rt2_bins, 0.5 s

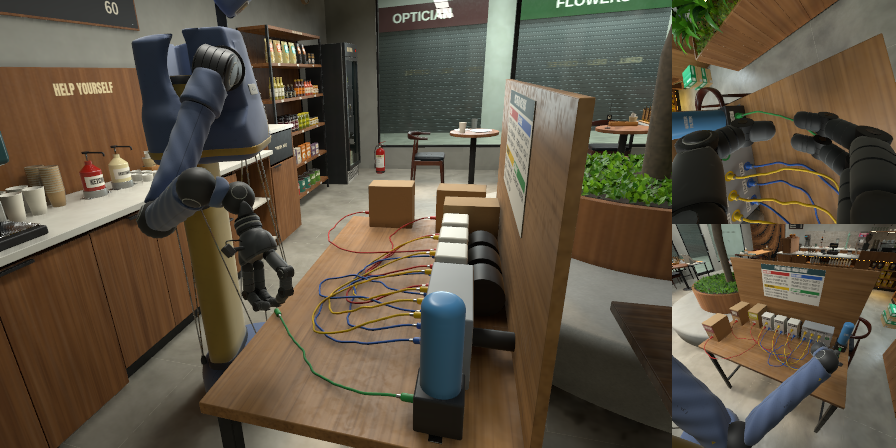R 362 -970 178, 35 -49 -80, -67 45 -58, 19, tips 0 -22 158, 15 20 160, -15 20 160. Base. Camera 543 -1743 637, -5 94 -34, 100 4 -5

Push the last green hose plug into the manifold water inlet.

0 104 193 115 154 173 208 222 128 128 128 128 128 128 128 128 128 128 128 128
